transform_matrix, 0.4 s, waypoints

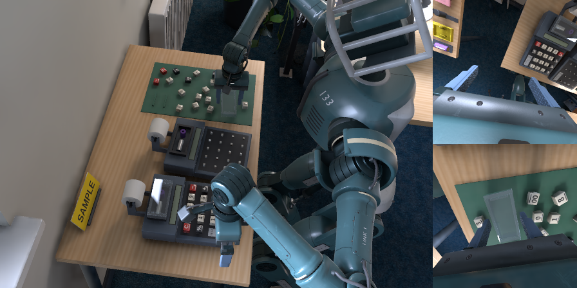R 355 -231 822, -1 -1 -100, 99 10 -1, 62. L 328 401 1066, 0 0 -100, 15 -99 0, 110. Base. Camera 353 848 1963, 2 -61 -79, -99 -11 7
right matrix: -0.102 0.995 -0.005 0.355 0.995 0.102 -0.005 -0.231 -0.005 -0.006 -1.000 0.822; gripper: 0.062
left matrix: 0.989 0.150 -0.003 0.328 0.150 -0.989 -0.004 0.401 -0.003 0.003 -1.000 1.066; gripper: 0.110
base: 0.000 0.000 0.000

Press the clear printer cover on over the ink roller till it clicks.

right matrix: -0.102 0.995 -0.005 0.355 0.995 0.102 -0.005 -0.231 -0.005 -0.006 -1.000 0.814; gripper: 0.043
